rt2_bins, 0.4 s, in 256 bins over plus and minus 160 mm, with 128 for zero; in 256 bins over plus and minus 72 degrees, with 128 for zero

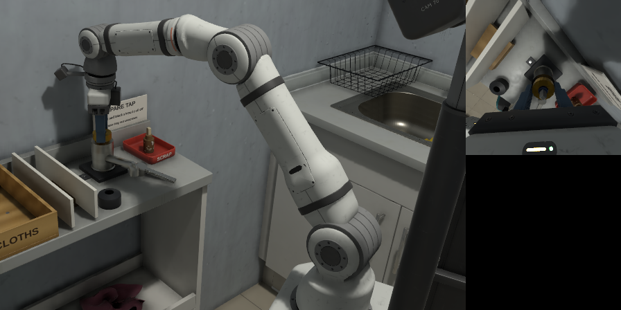R 684 -107 106, 0 0 -100, 50 -87 0, 43. Camera -69 909 724, 33 -82 -47, -91 -41 7

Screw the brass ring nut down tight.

0 128 128 128 128 129 115 129
